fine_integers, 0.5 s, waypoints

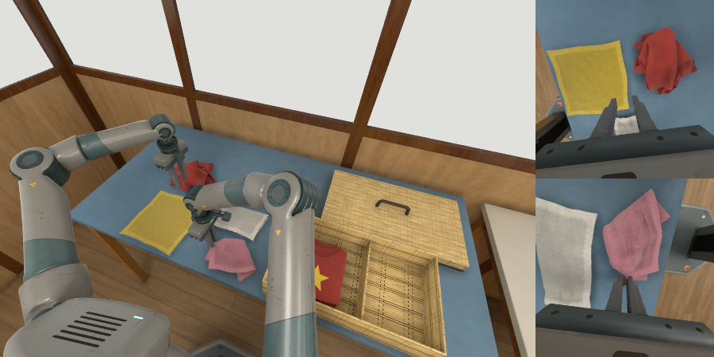R 467 176 824, -1 0 -100, -100 0 1, 9. L 615 393 931, 0 0 -100, 100 1 0, 36. Base. Camera 117 -190 1658, 64 26 -72, 38 -92 1
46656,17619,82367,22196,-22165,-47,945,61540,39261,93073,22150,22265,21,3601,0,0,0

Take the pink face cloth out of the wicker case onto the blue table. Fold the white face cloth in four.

46606,18375,81793,22234,-22185,-79,507,61518,39156,93157,22158,22273,34,3600,-1,-9,4
